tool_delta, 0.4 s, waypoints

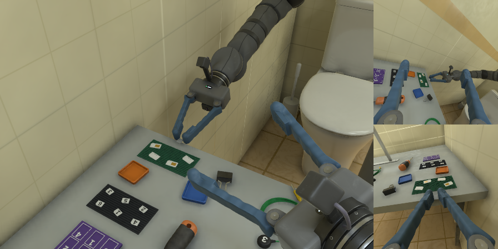R -16 553 646, -50 29 -81, -85 0 52, 11. L 65 310 339, -52 7 85, 78 -36 51, 124. Camera 568, -1 63 78, 100 1 0

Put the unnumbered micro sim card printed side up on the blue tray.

R530479511505491497499 L500500500
